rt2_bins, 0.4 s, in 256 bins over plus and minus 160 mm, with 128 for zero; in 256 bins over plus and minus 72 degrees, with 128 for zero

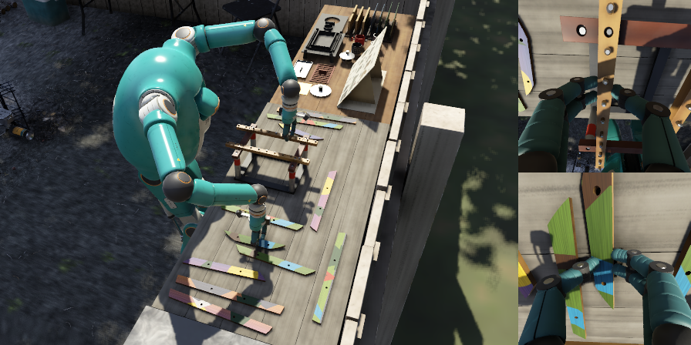R 379 -419 740, 0 -4 -100, 24 97 -4, 15, tips 0 -16 143, 12 16 144, -12 17 145. L 471 21 885, -3 2 -100, -27 -96 -1, 13, tips 0 16 145, 12 -15 146, -12 -15 146. Base. Camera 504 -1520 2134, -7 72 -69, 100 8 -2

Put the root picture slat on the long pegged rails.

0 128 128 128 128 128 128 253 128 128 128 128 128 128 128 128 128 128 128 128 128 128 128 216 128 151 138 128 110 136 128 108 136 128 128 128
